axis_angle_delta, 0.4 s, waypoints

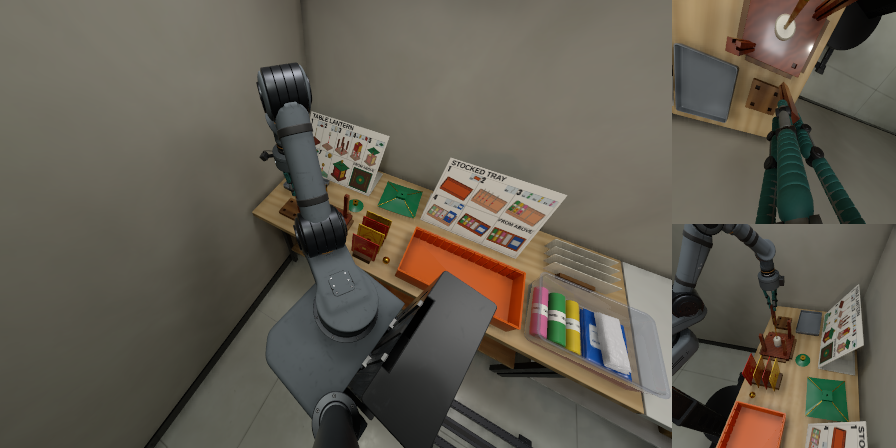R 519 -237 212, 1 0 -100, -98 21 -1, 21. Camera -12 116 882, 37 -42 -83, -75 -67 0

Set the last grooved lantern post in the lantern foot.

position: -4.2 0.9 0.5; rotation: 0.00 0.01 -1.00 39.6; gripper: 1.3
